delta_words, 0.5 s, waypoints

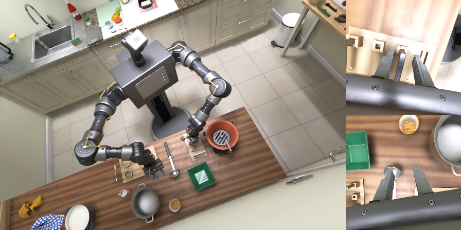R -280 1110 115, 21 91 -37, -86 -1 -51, 36. L -105 1262 373, -27 96 -9, -33 0 94, 36. Base. Camera 1348, -16 89 42, 98 18 0

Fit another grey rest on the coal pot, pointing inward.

R right 0 L down 15 tipaway 0 close 36 B500500500
